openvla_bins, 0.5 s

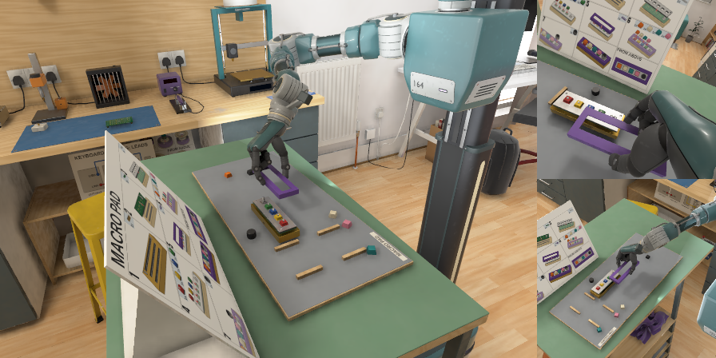R 8 -4 866, 21 96 16, -90 26 -36, 32, tips 15 11 124, 15 72 125, 6 45 63, -10 42 56, -22 42 51. Base. Camera 501, -6 -87 -49

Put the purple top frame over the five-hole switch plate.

124 161 84 128 128 128 46 128 128 128 128 128 128 128 128 128 128 128 128 128 128 128 128 128 128
